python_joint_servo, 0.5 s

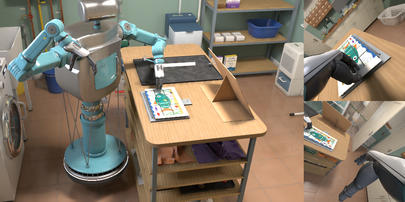R joints -2 92 65 113 110 -100 9, 360 -400 363, 0 0 -100, 92 38 0, 96, tips 15 -12 123, 21 106 124, 4 106 125. L joints 46 59 -47 135 55 -67 19, 414 170 42, 1 0 -100, -70 71 -1, 12, tips 15 -33 124, 24 -60 126, 6 -60 125. Torso joints 240. Base. Camera 1395 -1398 1050, -47 72 -52, 83 56 2
right.servo_j([-0.038, 1.599, 1.134, 1.967, 1.921, -1.739, 0.163])
right.gripper.move(0.096)
right.move_thumb(0.015, -0.012, 0.123)
right.move_index(0.021, 0.106, 0.124)
right.move_middle(0.004, 0.106, 0.125)
left.servo_j([0.794, 1.028, -0.812, 2.359, 0.958, -1.170, 0.329])
left.gripper.move(0.012)
left.move_thumb(0.015, -0.033, 0.124)
left.move_index(0.024, -0.060, 0.126)
left.move_middle(0.006, -0.060, 0.125)
torso.move(0.240)
base.move(0.000, 0.000, 0.000)

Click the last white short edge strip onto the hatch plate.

left.servo_j([0.790, 1.025, -0.816, 2.354, 0.957, -1.167, 0.325])
left.gripper.move(0.005)
left.move_thumb(0.015, -0.037, 0.124)
left.move_index(0.024, -0.057, 0.125)
left.move_middle(0.006, -0.057, 0.125)
